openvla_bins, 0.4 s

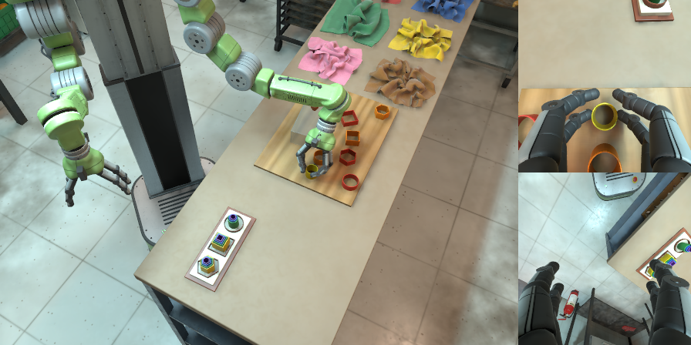R -420 49 1156, 6 66 75, 97 -20 10, 126, tips 18 -74 147, 18 74 147, -18 74 147, -18 -74 147. L 169 -6 1452, -26 87 42, -86 -40 31, 17, tips 18 18 144, 18 -15 143, -18 -25 146, -18 26 146. Base. Camera 1237, -2 -58 -82

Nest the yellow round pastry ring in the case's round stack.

128 128 128 128 128 128 255 128 128 128 128 128 128 128 128 128 128 128 128 110 127 105 128 128 128 34 128 128 128 128 128 128 128 128 128 128 128 128 128 128 128
